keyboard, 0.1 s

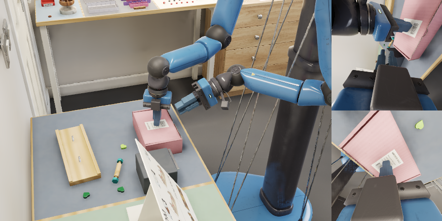R -33 837 1125, -3 100 -1, -99 -3 15, 0. L 49 744 1076, -87 43 -26, 41 90 12, 12. Base. Camera 914, 0 57 82, 100 0 0

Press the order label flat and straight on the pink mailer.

R> d9 f1 w3
